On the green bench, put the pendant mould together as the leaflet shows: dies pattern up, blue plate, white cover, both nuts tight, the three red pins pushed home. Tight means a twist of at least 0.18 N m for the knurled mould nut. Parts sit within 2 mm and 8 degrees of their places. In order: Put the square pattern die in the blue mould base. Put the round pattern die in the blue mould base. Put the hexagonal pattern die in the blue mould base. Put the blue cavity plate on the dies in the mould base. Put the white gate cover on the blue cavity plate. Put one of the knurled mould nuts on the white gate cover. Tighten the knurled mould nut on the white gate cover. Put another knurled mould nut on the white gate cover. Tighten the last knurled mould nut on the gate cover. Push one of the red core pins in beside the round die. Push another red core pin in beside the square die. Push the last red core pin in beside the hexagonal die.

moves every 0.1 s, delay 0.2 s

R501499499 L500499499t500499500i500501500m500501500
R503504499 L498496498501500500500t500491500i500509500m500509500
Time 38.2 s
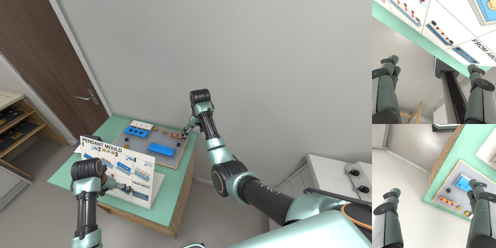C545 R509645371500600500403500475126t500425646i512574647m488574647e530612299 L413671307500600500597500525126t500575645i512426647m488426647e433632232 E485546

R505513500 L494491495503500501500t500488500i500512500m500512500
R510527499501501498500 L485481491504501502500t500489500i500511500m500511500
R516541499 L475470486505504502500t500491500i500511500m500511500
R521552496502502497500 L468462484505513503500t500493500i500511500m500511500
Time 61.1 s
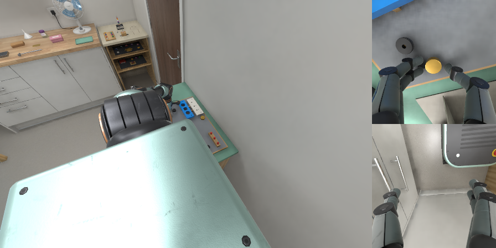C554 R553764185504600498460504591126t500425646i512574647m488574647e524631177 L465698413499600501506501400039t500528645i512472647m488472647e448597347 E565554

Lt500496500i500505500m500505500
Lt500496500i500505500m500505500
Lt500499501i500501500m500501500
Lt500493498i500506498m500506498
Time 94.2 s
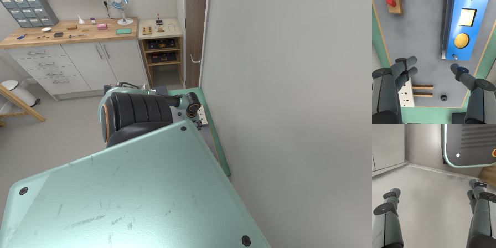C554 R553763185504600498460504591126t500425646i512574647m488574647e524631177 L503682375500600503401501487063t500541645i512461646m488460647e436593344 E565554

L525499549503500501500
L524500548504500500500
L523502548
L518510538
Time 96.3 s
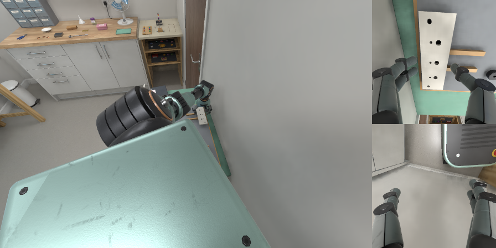C554 R552764185504600498460504591126t500425646i512574647m488574647e524631177 L522692414499600508401500486063t500541645i512461646m488460647e484604346 E565554

L500504498
L500507498
L499507499
L499506499
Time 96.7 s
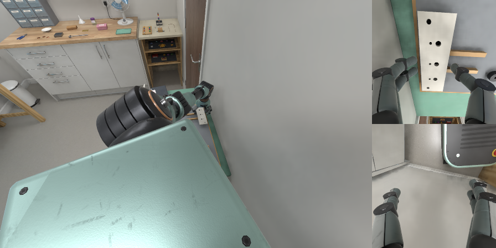C554 R552764185504600498460504591126t500425646i512574647m488574647e524631177 L522694414499600508401500486063t500541645i512461646m488460647e485604346 E565554

L500504498500501500500
L500502498
hold
hold
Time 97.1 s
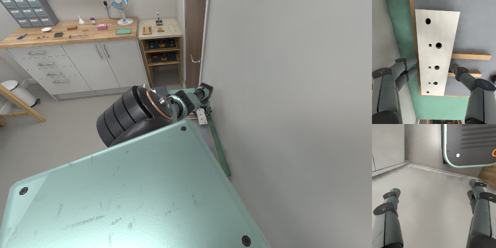C554 R552764185504600498460504591126t500425646i512574647m488574647e524631177 L522697414499600508401500487063t500541645i512461646m488460647e488603346 E565554

hold
Lt500495500i500505500m500505500
hold
Lt500495500i500505500m500505500
Lt500495500i500505500m500505500
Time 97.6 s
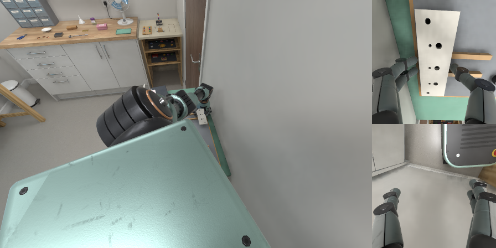C554 R552764185504600498460504591126t500425646i512574647m488574647e524631177 L522697414499600508401500487060t500539645i512462646m488462647e489603346 E565554

Lt500499500i500505500m500505500
Lt500495499m500504499
Lt500483496i500512498m500512498
Lt500471491i500520495m500520495
Lt500471491i500521495m500521495
Li500522495m500522495
Lt500475493i500521495m500521495
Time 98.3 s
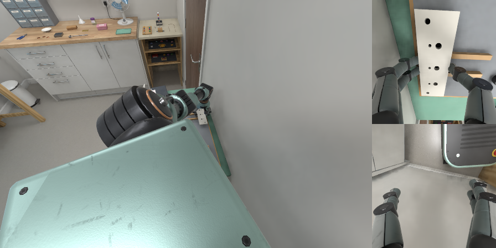C554 R552764185504600498460504591126t500425646i512574647m488574647e523631177 L522697414499600508401500487051t500534645i512466647m488467647e489603346 E565554

Lt500477494i500520496m500520496
Lt500478494i500519496m500518496
Li500518496
L499495499t500479495i500517496m500517496
L499488499
L498479497t500480495
L495473491
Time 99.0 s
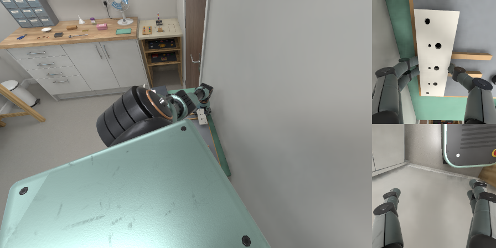C554 R552764185504600498460504591126t500425646i512574647m488574647e523631177 L522696414499600508401500487050t500534645i512466647m488467647e488603346 E565554

L493469486
L490474478
L484484467
L479492456
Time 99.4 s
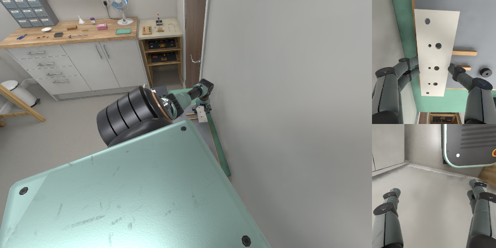C554 R552764185504600498460504591126t500425646i512574647m488574647e523631176 L520687411499600509401500487050t500534645i512467646m488467646e475606345 E565554

L478496452
L478498452
L477499452
L477499451
